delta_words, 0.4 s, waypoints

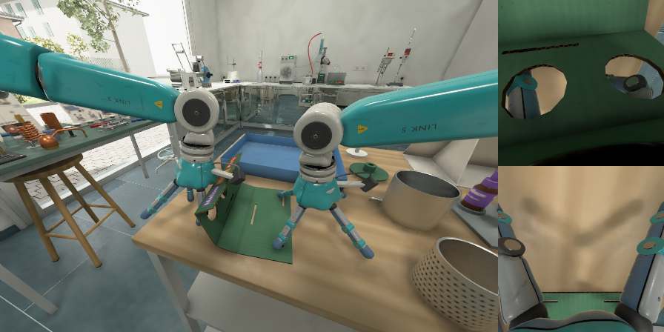R 141 291 250, 14 99 -3, -82 10 -56, 126, tips 0 -105 99, 104 0 100, 0 105 98, -105 0 99. L -121 269 273, -17 98 -10, 49 0 -87, 66, tips 0 40 120, 91 0 113, 0 -40 120, -94 0 111. Base. Head 13 30. Camera 288, 0 50 87, 100 0 0

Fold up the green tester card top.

R right 1 down 12 near 3 tipnear 1 tipright 3t500500500i501500499m500500499r499500498 L right 8 up 9 near 1 cw 1 close 1t500499500i509500490m500500500r497500497 B500500500
